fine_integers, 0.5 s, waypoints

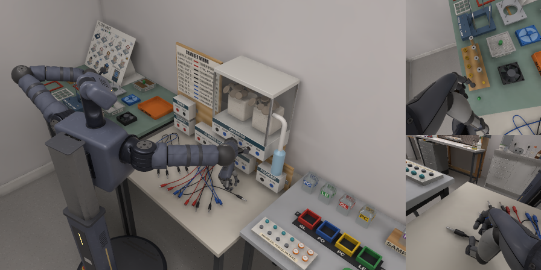R 414 -482 841, -4 -44 -90, -99 11 -1, 8, tips 18 30 106, 18 64 107, 6 43 74, -10 40 66, -22 39 60. L 414 340 1057, 17 -49 -85, 0 -87 50, 72, tips 15 12 123, 16 -106 124, 6 -44 74, -10 -40 66, -21 -39 60. Base. Camera -743 -964 2133, 69 40 -61, 51 -86 1
41411,-48190,84109,18434,-20701,4370,827,1757,3019,10643,1770,6365,10726,645,4326,7426,-963,4020,6570,-2163,3920,5952,41378,34019,105677,26082,589,2295,7211,1514,1228,12299,1550,-10559,12377,617,-4406,7392,-988,-4022,6624,-2102,-3914,5951,0,0,0

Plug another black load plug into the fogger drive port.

40864,-51196,80456,18199,-20859,4312,843,1705,3086,10593,1721,6348,10718,640,4354,7388,-965,4034,6574,-2140,3934,5927,41377,34013,105677,26084,590,2293,7157,1508,1199,12309,1570,-10571,12419,615,-4405,7382,-996,-4032,6565,-2157,-3914,6013,0,0,0
